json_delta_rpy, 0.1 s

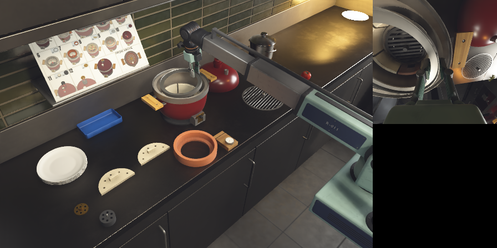R 936 25 197, 0 -14 -99, -1 -99 14, 20. Base. Camera -44 955 1028, 56 -50 -65, -67 -75 0

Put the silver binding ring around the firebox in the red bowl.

{"arm": {"position": {"x": 0.6, "y": 0.0, "z": -9.0}, "grip": 0.00}}
